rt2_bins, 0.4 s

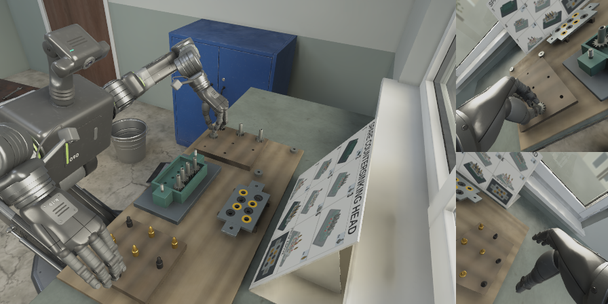R 550 -353 166, 0 0 -100, 100 -1 0, 96, tips 15 -12 123, 21 106 124, 4 106 125, -13 107 122, -28 104 102. L 483 247 74, 0 0 -100, -100 1 0, 5, tips 15 -35 125, 24 -54 126, 6 -55 125, -9 -40 65, -21 -39 59. Base. Camera 875 -550 633, -31 74 -60, 91 42 5

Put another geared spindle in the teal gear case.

0 128 128 128 128 128 128 0 128 128 128 128 128 128 128 128 128 128 128 128 128 128 128 127 127 152 128 128 128 255 128 127 128 128 129 128 128 128 128 127 127 127 128 127 127 128 128 128
